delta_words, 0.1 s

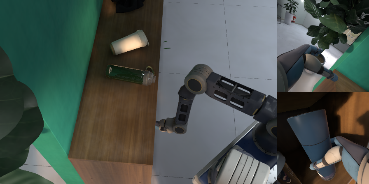R -17 1389 623, -74 48 -47, -54 -1 84, 70, tips 12 -2 105, 17 84 106, 2 78 106, -11 78 103. L -6 986 178, -56 14 82, 83 -1 56, 81, tips 13 10 103, 18 -89 104, 3 -89 105, -11 -90 102. Camera 1845, -1 85 53, 100 2 0

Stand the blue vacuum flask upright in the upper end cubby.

R right 1 down 2 tipaway 0 close 15t500527501i500488502m500490500r501494500 L right 0 tipaway 0
